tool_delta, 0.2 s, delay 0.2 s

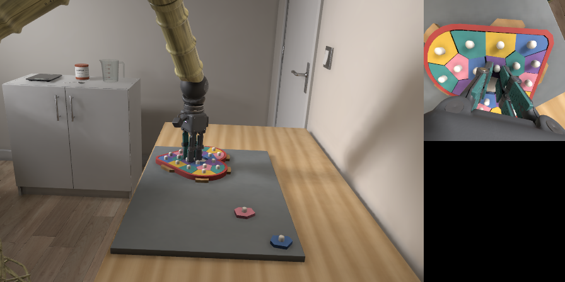R -45 459 1166, 0 100 0, -54 0 84, 18. Base. Camera 1310, 1 33 94, 100 -4 0

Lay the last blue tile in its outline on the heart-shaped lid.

R500496483500500500512 B500500500
